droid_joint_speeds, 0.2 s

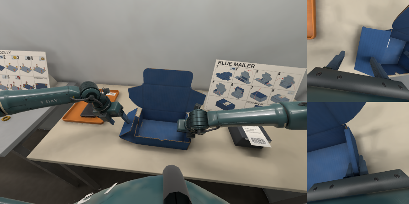R joints 87 30 -116 108 -129 63 94, 472 -103 30, 41 2 -91, -1 -100 -2, 9. L joints 80 62 -96 112 -96 59 49, 443 220 85, 16 -28 -95, -3 -96 28, 76. Torso joints 401. Base. Camera 111 12 535, 74 10 -67, 14 -99 0

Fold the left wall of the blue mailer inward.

[0.00, 0.01, 0.00, 0.00, 0.00, -0.01, 0.00, 0.93, -0.24, -0.07, 0.14, 0.05, 0.17, -0.55, -0.12, 0.18, 0.000, 0.000, 0.000, 0.00]
